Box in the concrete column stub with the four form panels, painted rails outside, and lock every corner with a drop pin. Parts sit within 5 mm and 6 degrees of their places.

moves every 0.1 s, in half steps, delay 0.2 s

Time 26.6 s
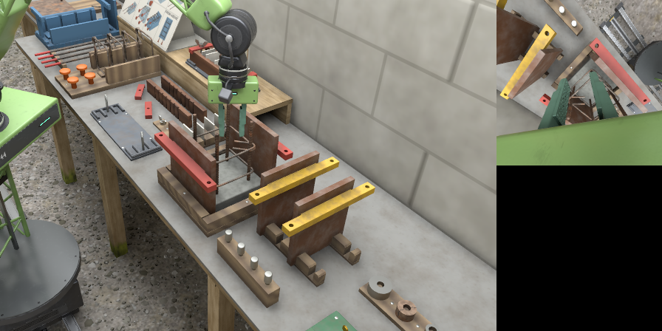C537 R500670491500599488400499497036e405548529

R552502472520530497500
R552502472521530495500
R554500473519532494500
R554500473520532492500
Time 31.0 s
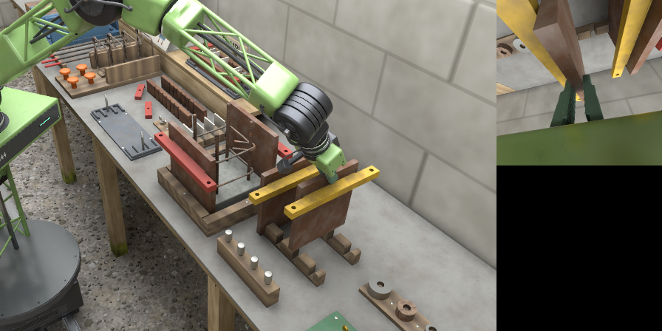C537 R555674470539588529440500580014e432583500

R502392501
R499390502
R497390503500496500500
R492392510500488500500
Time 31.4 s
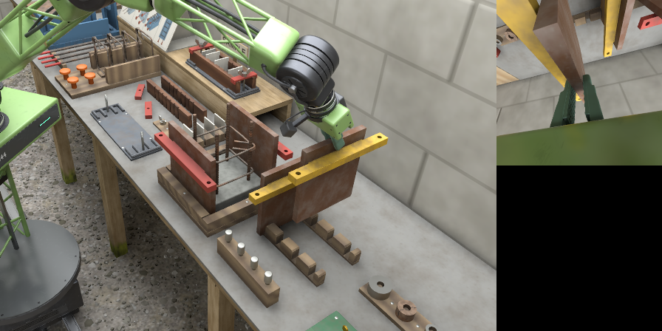C537 R555650470539587529440500580014e428578502

R485398518499482497500
R475416527499474497500
R469436533501466498500
R468466535502464501500
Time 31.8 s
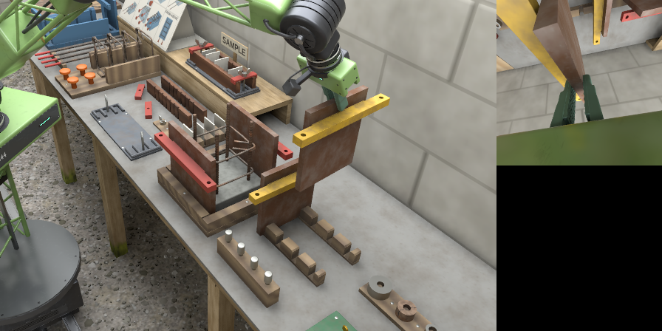C537 R551629474535588533430501572014e425574503

R466484537500464500500
R466494537500462500500
R464498536500462500500
R464502534500462500500
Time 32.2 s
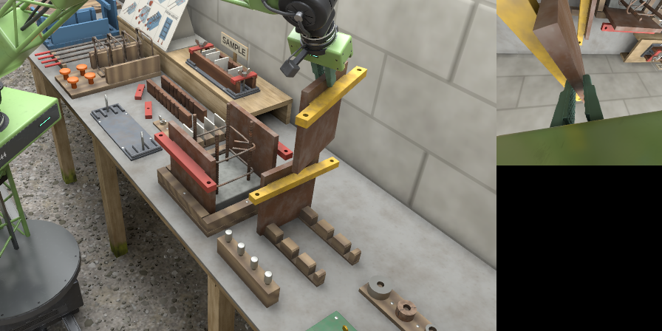C537 R544624482524588542413500550014e424572505

R463498533500462500500
R465500532502464501500
R464500534502464501500
R464500534500462500500
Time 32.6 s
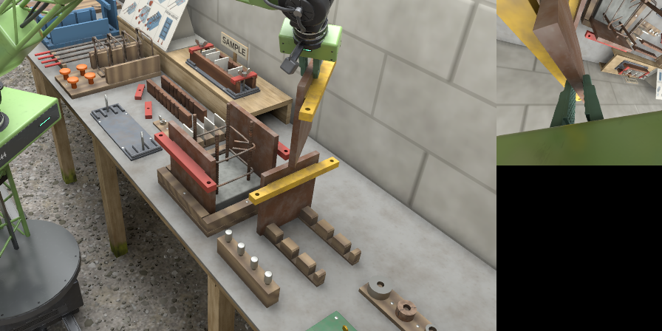C537 R536624489512587547403500524014e424571507

R464498534500462500500
R465500532500464500500
R463500531500464500500
R463498531500462500500
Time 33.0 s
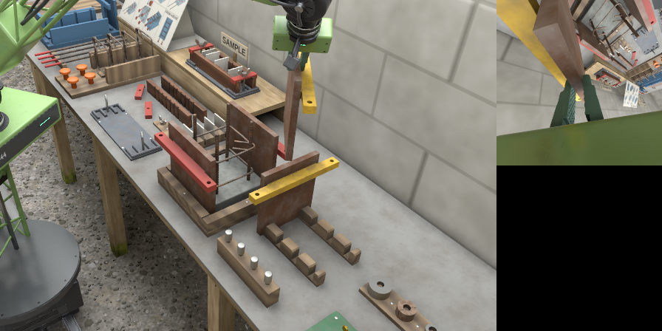C537 R528624496498587549400500496014e423568511

R465498532500462500500
R466500530500464500500
R464498530500464500500
R464496530500464500500
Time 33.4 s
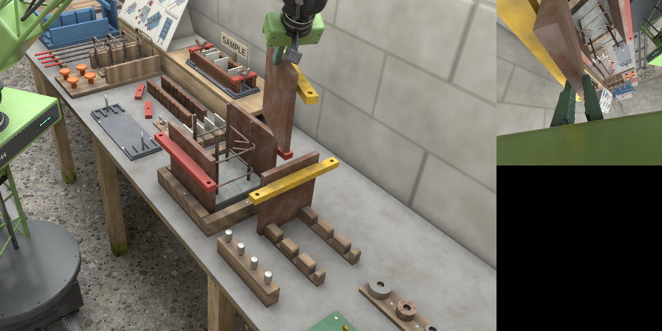C537 R520624503485587546405500468014e422566516

R465496532500464500500
R466496528500462500500
R466498528500462500500
R466500528500464500500
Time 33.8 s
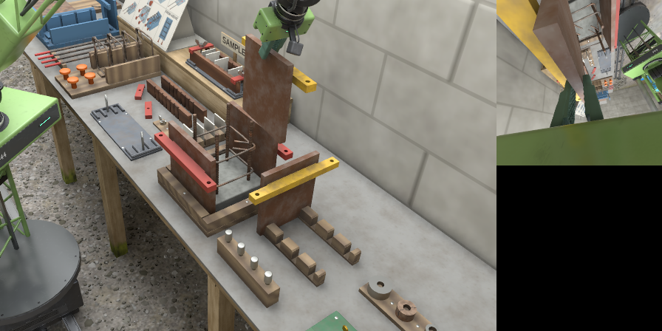C537 R512624509473588540418500443014e420562522

R464498530500464500500
R466496528500464500500
R468498529500464500500
R467498526500464500500
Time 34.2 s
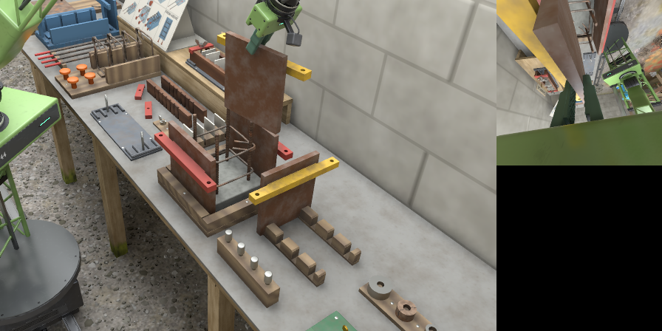C537 R505624516463588531437500422014e418558528

R467496526500462500500
R469496527500462500500
R469496527500464500500
R469496527500464500500
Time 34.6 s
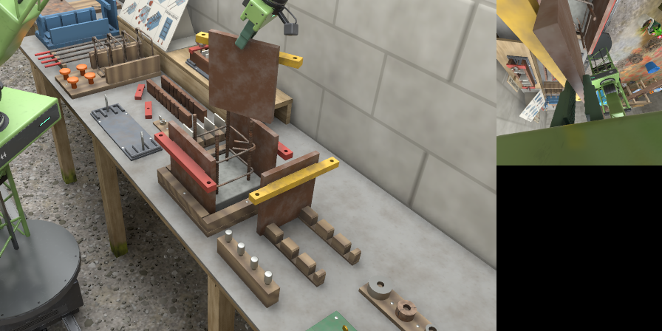C537 R497624522455588519462500408014e414553536

R469498527500464500500
R469498527500464500500
R469496527500464500500
R471496528499464502500
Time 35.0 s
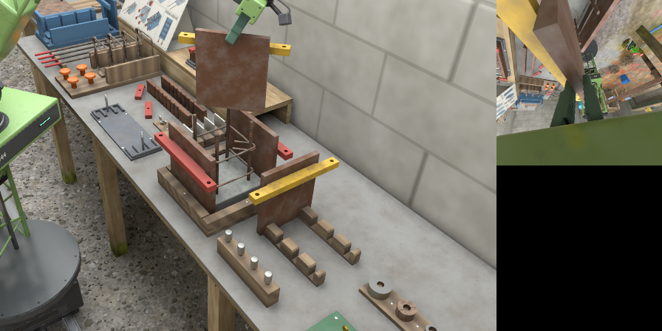C537 R490624527452588506488500401014e408548543

R472498526499464502500
R472498526502462501500
R472496526502464501500
R471496528500464500500
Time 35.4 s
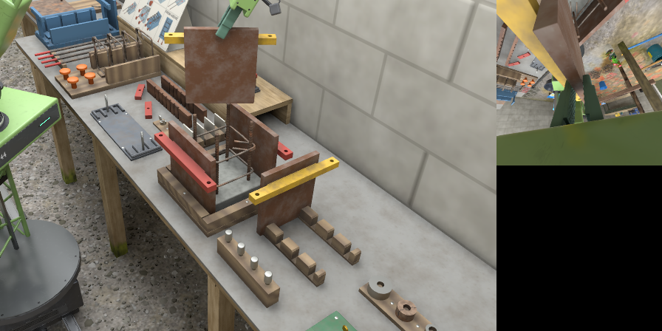C537 R484625533452587492517500401014e402543550

R473498529500464500500
R473496529500464500500
R473502527500464500500
R477524524500468500500
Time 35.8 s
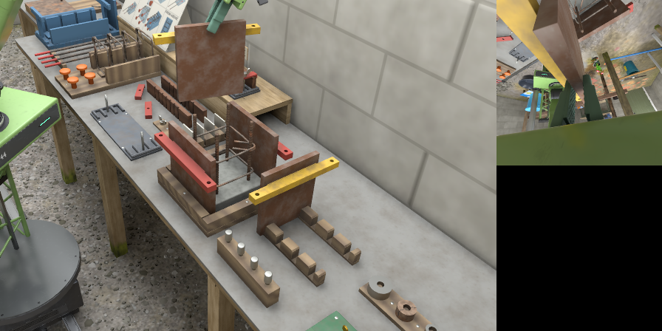C537 R478624539456587479543500410014e394537557

R483546519500474500500
R492550512502486501500
R496538505502496501500
R500520500
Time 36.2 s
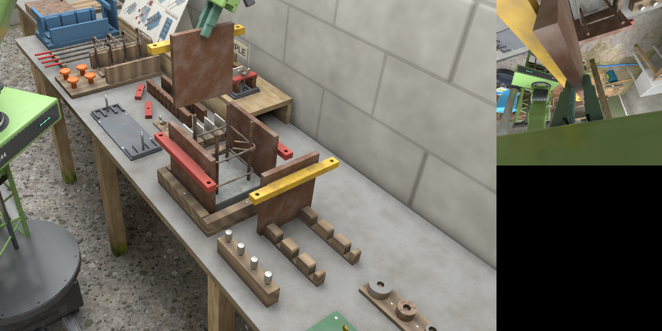C537 R474633543461587471559500420014e390535561

hold
hold
hold
R500508500
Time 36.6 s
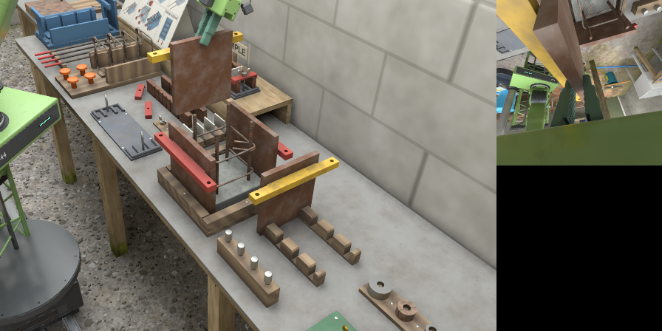C537 R473635543461587471560500420014e391536561

R498518499
R500526500
R500530500
R500540500
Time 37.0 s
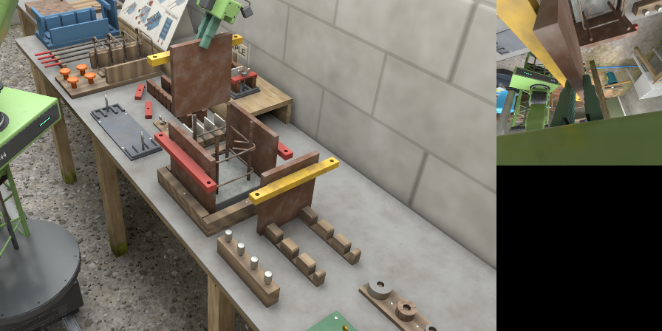C537 R473639543461588471560500420014e393536561

R500552500
R500568500
R500580500
R502586501
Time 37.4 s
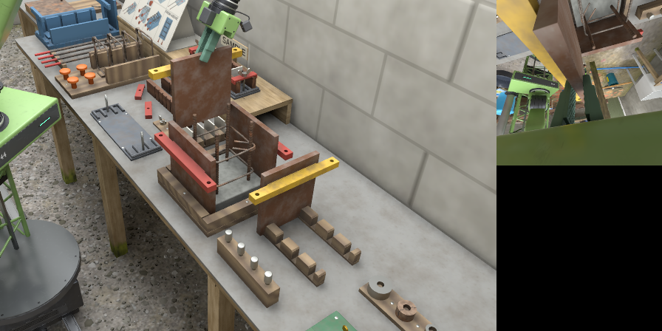C537 R473651543461587471560500420014e397539561

R502586501
R499582502
R500576500
R500562500
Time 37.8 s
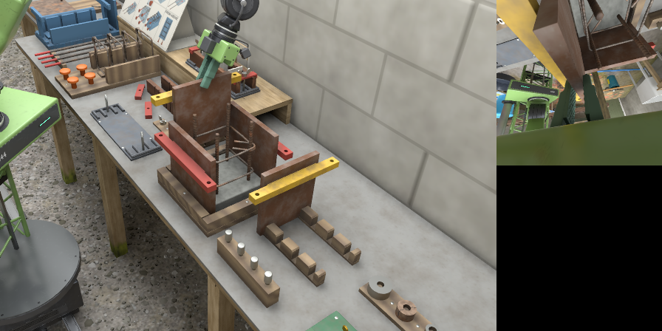C537 R473670543461587471560500420014e406545561

R500546500
R499536502
R500532500
R500532500502500501500
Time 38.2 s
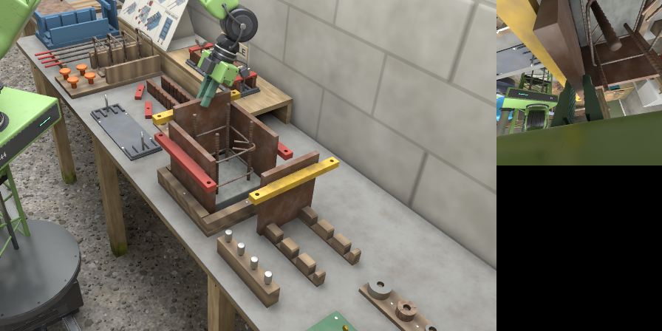C537 R473682543461587471560500420014e412549561

R500532500
R500526500
R500518500
R500506500
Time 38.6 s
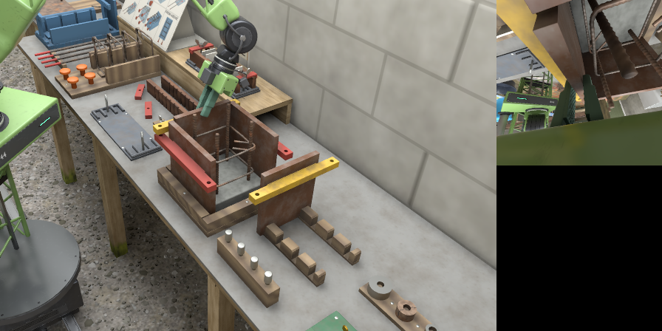C537 R474689543461588472560501420014e416552560

R500500500502500501500
hold
hold
R499500502500500500510
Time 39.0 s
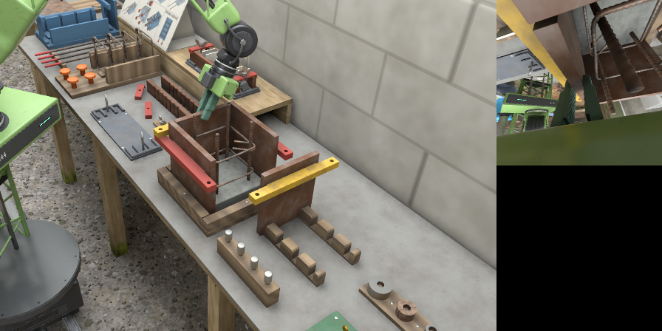C537 R474690542461588472560501420014e417553560

R500500500500500500504
R500500500
hold
hold
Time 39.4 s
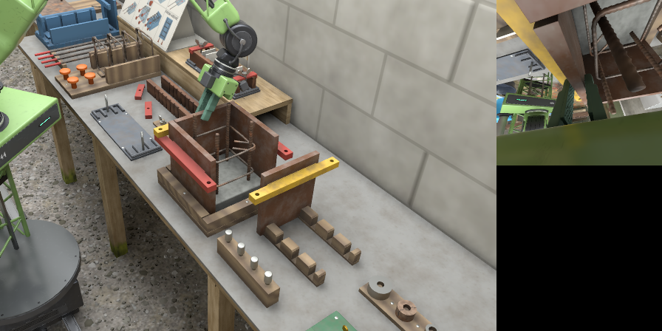C537 R473690542461588472560501420019e417553560

hold
hold
hold
R500498500
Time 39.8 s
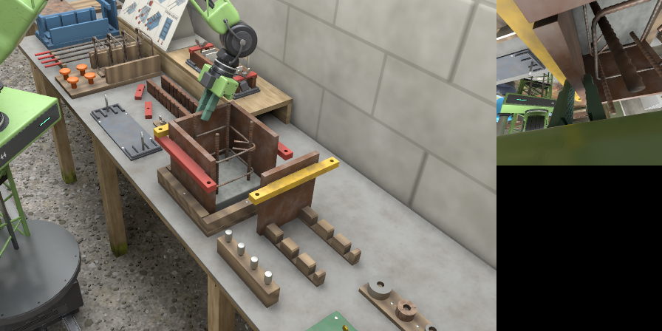C537 R473690543461588472560501420019e417553560

R501494498
R501480498
R500464500
R499450502
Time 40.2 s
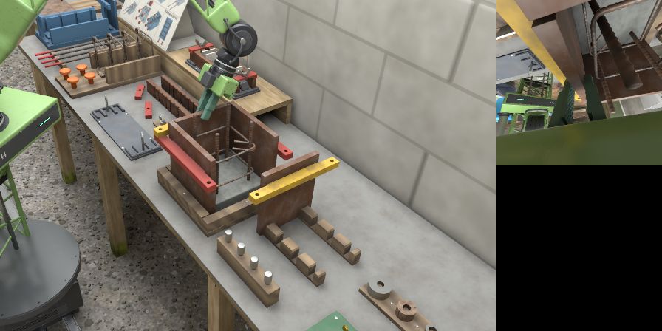C537 R474688542461588472560501420019e416552560

R503442497
R520442480506500494500
R541452462512500483517
R557474446517500476500
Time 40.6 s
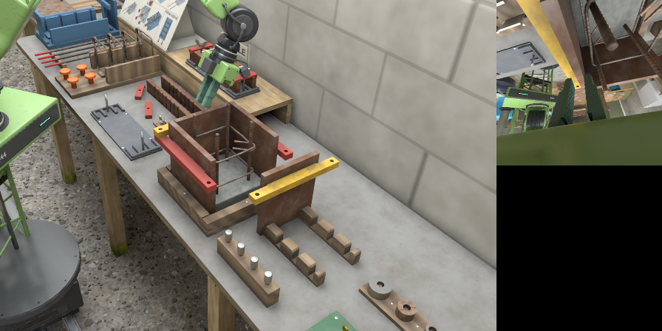C537 R475677541463589474560501420019e410547559

R566494441518500473500
R572506435521500471500
R572504435522500469500
R572502436520500469500
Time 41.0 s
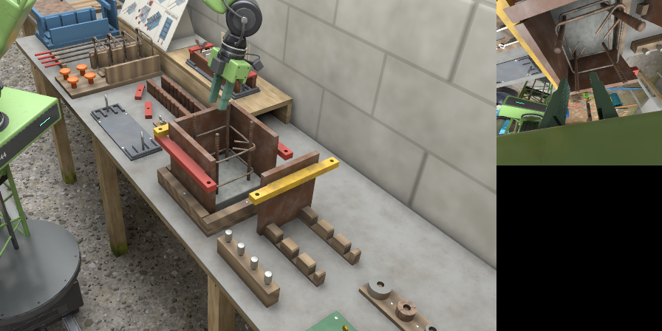C537 R489674529480597487560502420036e408546548

R572502436520500469500
R572502435522500469500
R572500435522502469500
R572500436520502469500
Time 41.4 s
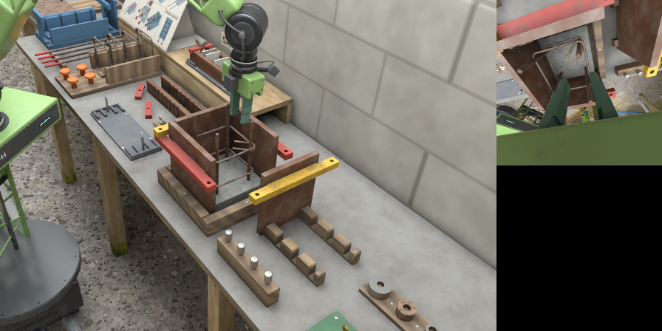C537 R505674515502600503560501420036e409549536

R572500436520500469500
R572498435522500469500
R572502436522500469500
R563518444518500473500
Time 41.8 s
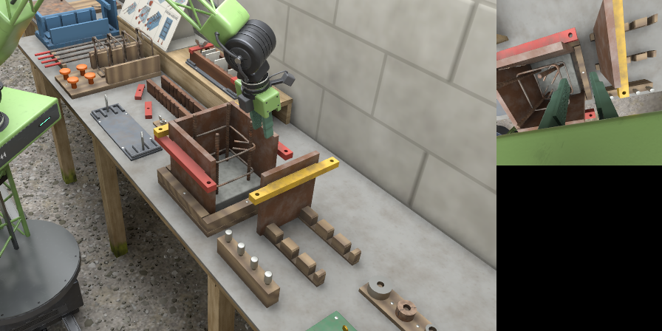C537 R521673501523596518560501420036e412554523

R550536456514500478500
R530544475509500486500
R512538491
R503520499
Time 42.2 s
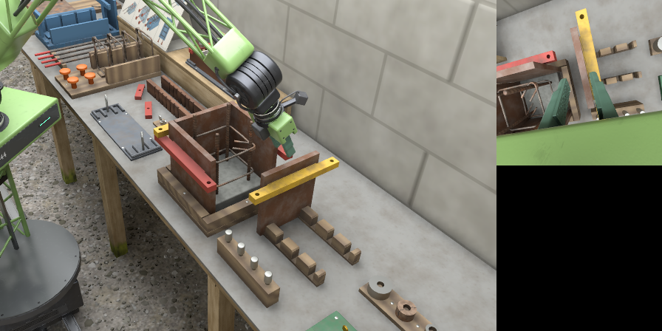C537 R532679491537588529560501420036e418563512

R500508500
hold
hold
R507514505
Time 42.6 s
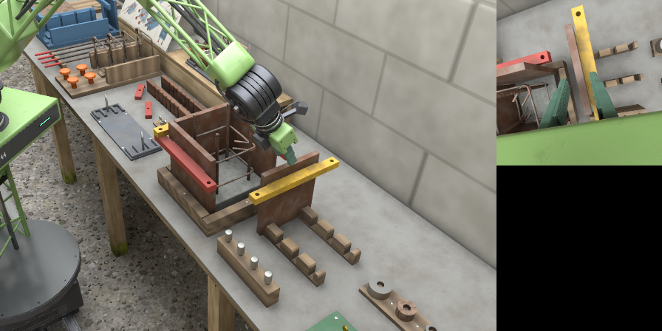C537 R532682491538588529560500420036e419564512

R512528508
R517538512
R517538512
R517536512
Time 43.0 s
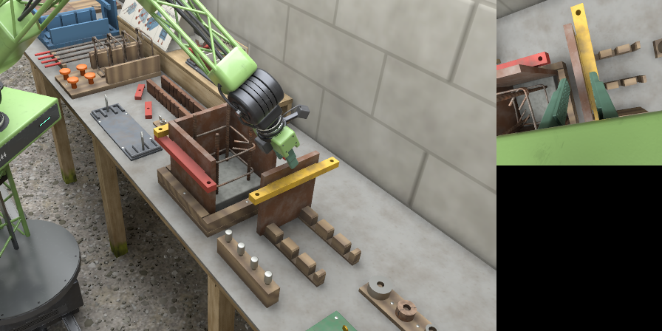C537 R534687493538588529560500420036e422567512

R513528511
R506512506
R502504501
hold
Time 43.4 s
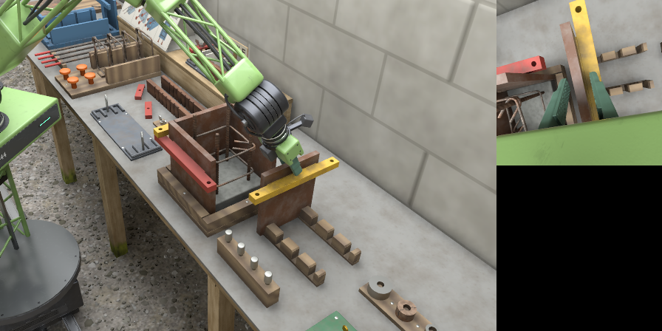C537 R537693495538588529560500420036e425570512

R498500499500500500464
hold
R500500500
hold
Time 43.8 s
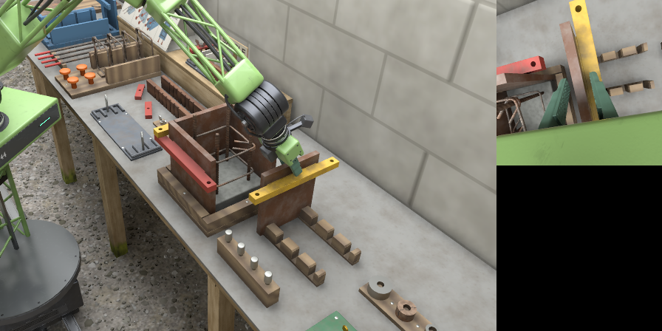C537 R537693495538588529560500420028e425570512

hold
hold
hold
hold
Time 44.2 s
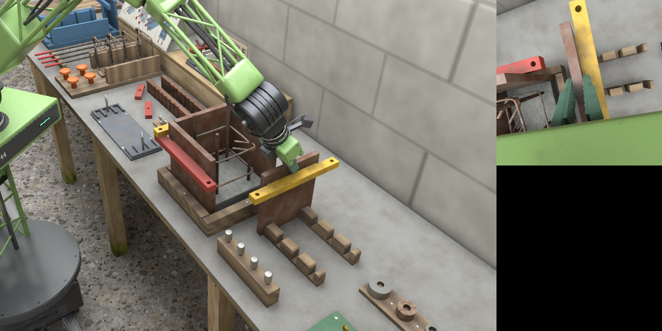C537 R537693495538588529560500420014e425570512

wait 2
R500478500
R500454500
R500426500
R500408500
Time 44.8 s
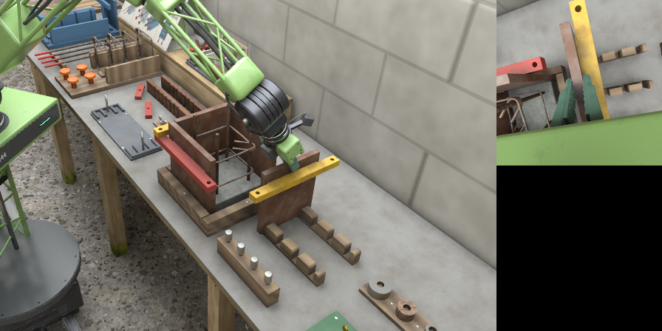C537 R537688495538588529560501420014e424568513

R498394499
R498388499
R500388500
R497388501
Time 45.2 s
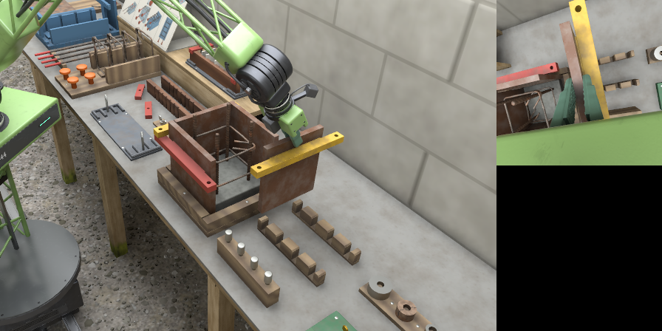C537 R536667495537588529560501420014e416560516

R482392508
R465398515
R440416525
R420440533
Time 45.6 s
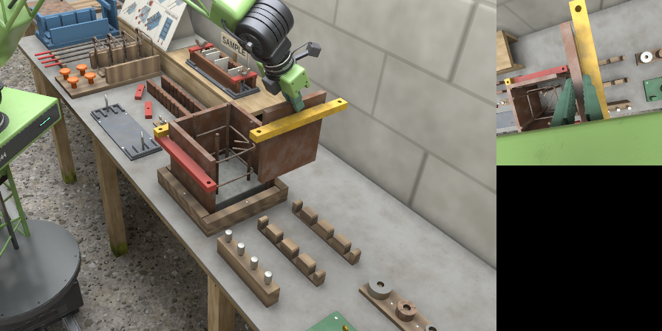C537 R533644497538588529560500420014e407552520

R410464538
R411484536500500500500
R430496528500500500500
R453498519
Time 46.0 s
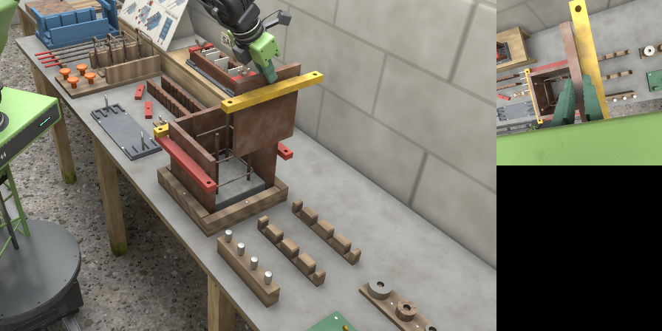C537 R514635504538588528560500420014e390539527

R478500509
hold
hold
hold
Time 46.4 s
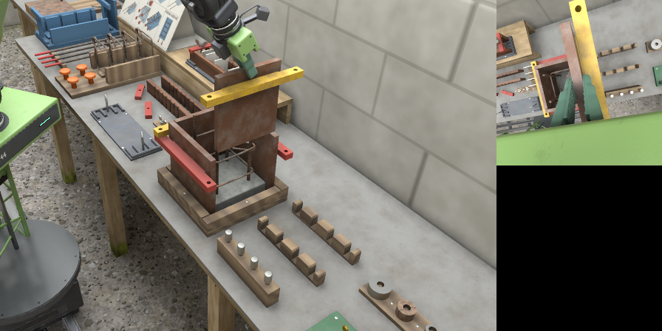C537 R508635506538588528560500420014e385535529

R500508500
R501518498
R501526498
R500528500
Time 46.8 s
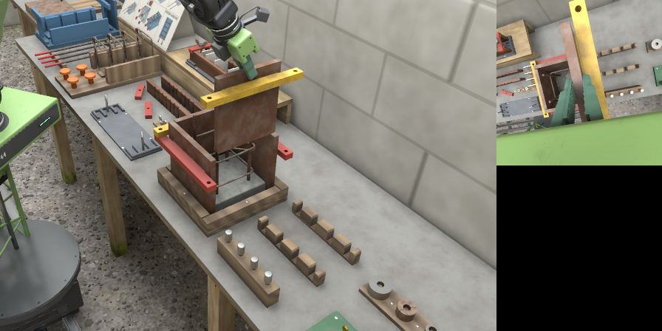C537 R508638506538588528560500420014e385536528

R499538502
R500552500
R498568499
R498580499
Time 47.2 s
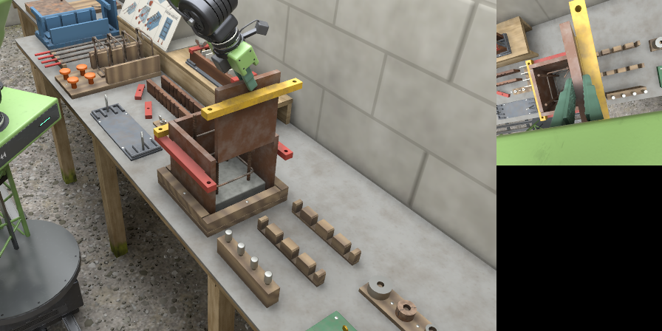C537 R508647506538588528560500420014e389538527

R498586499
R500586500
R500584500
R498580499
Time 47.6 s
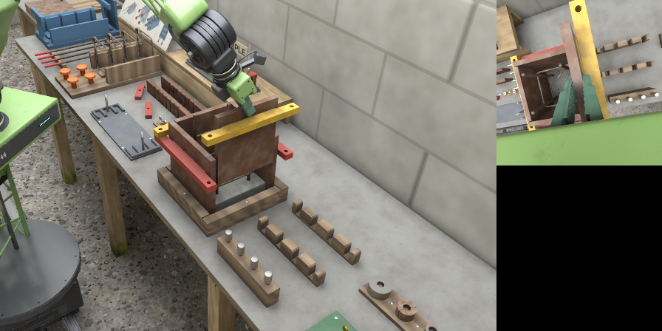C537 R508665506539588529560500420014e396543524

R498564499
R498546499
R498536499
R500534500
